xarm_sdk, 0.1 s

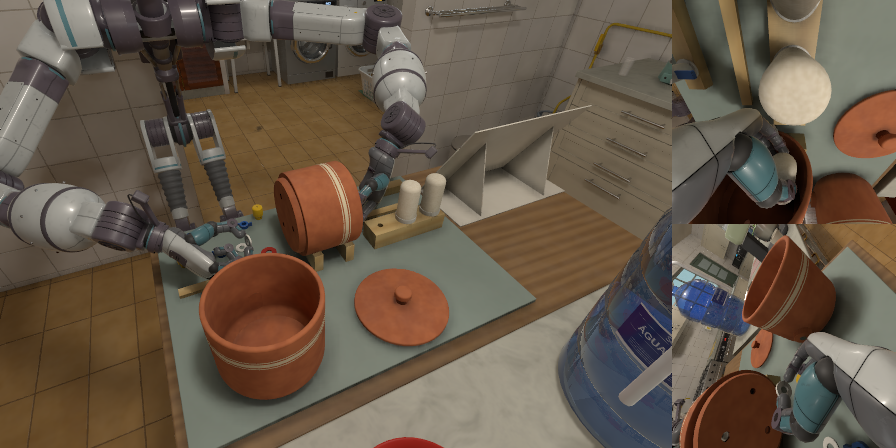R 762 45 104, -16 98 -14, 88 8 -47, 11, tips 24 35 133, 26 78 136, 9 55 81. L 777 293 116, 49 -86 -17, 30 -2 95, 42, tips 21 -27 153, 29 -88 154, 6 -90 154. Base. Camera 1372 -52 656, -68 35 -64, 44 90 2
right.set_servo_cartesian([761.8, 44.8, 104.3, -107.0, -60.8, 24.2])
right.set_gripper_position(80)
right.move_thumb(24.2, 34.9, 133.4)
right.move_index(26.1, 78.2, 135.6)
right.move_middle(8.8, 54.8, 81.0)
left.set_servo_cartesian([777.1, 292.7, 116.4, 100.0, 14.6, 32.2])
left.set_gripper_position(297)
left.move_thumb(20.5, -27.0, 153.0)
left.move_index(29.3, -88.2, 154.2)
left.move_middle(5.9, -89.6, 154.1)
base.move(0.0, 0.0, 0.0)

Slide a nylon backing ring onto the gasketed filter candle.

right.set_servo_cartesian([758.7, 60.2, 106.0, -95.5, -56.3, 7.9])
right.set_gripper_position(0)
right.move_thumb(24.2, 37.8, 132.2)
right.move_index(26.2, 74.6, 134.3)
right.move_middle(8.8, 54.9, 80.9)
left.set_servo_cartesian([777.0, 292.7, 116.8, 100.0, 14.6, 32.2])
left.set_gripper_position(191)
left.move_thumb(22.3, -55.9, 145.1)
left.move_index(28.4, -69.3, 149.2)
left.move_middle(6.6, -78.5, 150.5)
base.move(-0.2, 0.0, 0.0)
